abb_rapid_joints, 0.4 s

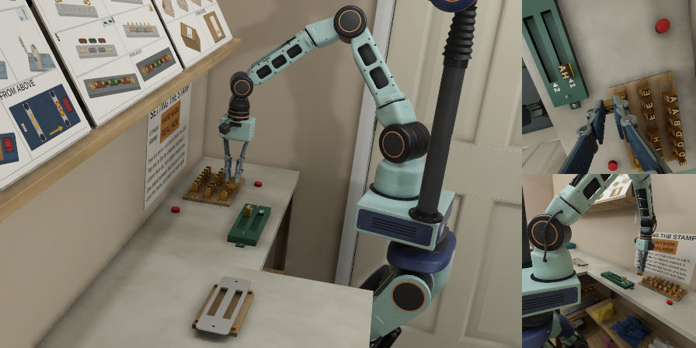R joints 23 35 39 104 -28 50 106, 512 54 922, 0 0 -100, 98 21 0, 15. Torso joints 346. Base. Camera -293 1864 1665, 34 -87 -35, -91 -40 10
MoveAbsJ [23.4,35.1,39.0,104.1,-27.9,50.5,106.3], vmax, fine, tool0;
g_MoveTo 14.9;
Set_torso [346.0];
Set_base [0.0,0.0,0.0];

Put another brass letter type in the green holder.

MoveAbsJ [16.0,28.9,40.5,117.1,-27.0,43.9,118.7], vmax, fine, tool0;
g_MoveTo 11.2;
Set_base [-0.1,-0.1,0.0];
